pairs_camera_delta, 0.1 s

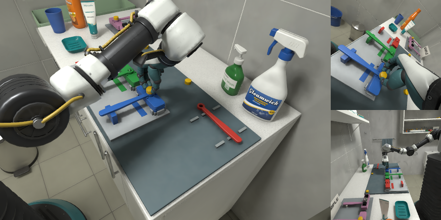R -45 -69 622, -4 71 71, -62 -57 53, 16, tips 15 31 124, 24 62 125, 6 62 125, -10 40 61, -21 39 56. Base. Camera 485, 4 -70 -71

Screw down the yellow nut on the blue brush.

position x=-1 y=+3 z=+1 rotation rx=-0.9 ry=+16.3 rz=+16.7 grip=-15 thumb thumb_x=+2 thumb_y=+16 thumb_z=-5 index index_x=-1 index_y=-8 index_z=-2 middle middle_x=+0 middle_y=-8 middle_z=-3 ring ring_x=+0 ring_y=+0 ring_z=-2 little little_x=+0 little_y=+0 little_z=-2
